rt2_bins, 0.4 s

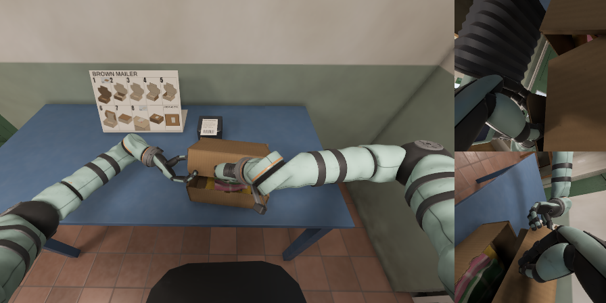R 385 -12 230, 48 -9 -87, 26 97 4, 0, tips 11 35 104, 18 41 105, 3 41 105. L 424 94 227, 14 -98 15, 89 19 41, 32, tips 11 -17 104, 18 -62 106, 3 -61 105. Base. Head -2 49. Camera 82 -2 701, 64 -2 -77, -3 -100 0

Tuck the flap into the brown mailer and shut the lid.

0 131 127 124 126 123 128 254 128 128 128 128 128 128 128 128 128 130 128 126 126 116 128 163 129 129 128 128 128 128 128 128 128 128 128 128 128 128
